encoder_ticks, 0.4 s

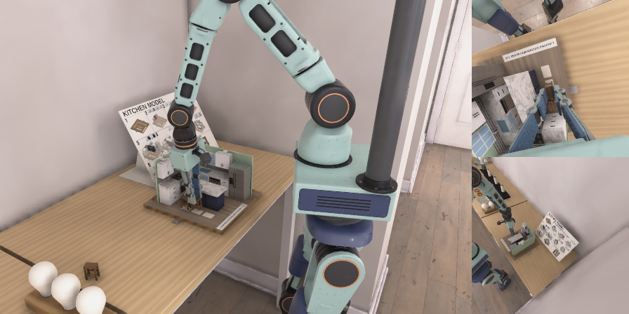R joints -7 36 -9 126 -9 21 29, 393 -51 81, -6 -15 -99, 35 92 -16, 19. Torso joints 454. Base. Camera 125 918 662, 13 -90 -41, -99 -15 1
1970,2462,1944,3483,1941,2291,2380,19,454,0,0,2048

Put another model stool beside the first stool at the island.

1974,2478,1944,3481,1941,2277,2377,11,454,0,0,2048
